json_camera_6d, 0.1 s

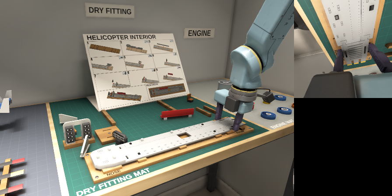R 252 81 589, -5 92 39, -47 -37 80, 56. Camera 287, 1 -95 -32
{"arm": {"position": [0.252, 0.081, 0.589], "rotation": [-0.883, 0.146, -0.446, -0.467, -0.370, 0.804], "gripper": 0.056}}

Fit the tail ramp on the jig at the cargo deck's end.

{"arm": {"position": [0.252, 0.081, 0.589], "rotation": [-0.883, 0.146, -0.446, -0.466, -0.370, 0.804], "gripper": 0.071}}
